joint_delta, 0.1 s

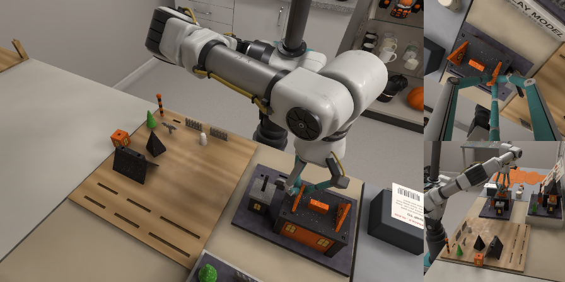R joints 136 3 -98 74 -53 93 -22, 493 160 165, -8 3 -100, 3 -100 -3, 1, tips 0 -11 198, 5 3 198, -3 3 199. Torso joints 168. Base. Camera 857 118 651, -61 -30 -74, -46 89 1

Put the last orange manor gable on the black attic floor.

R498505495507502490497506t500513495i485491493m517489492 T501 B500500500
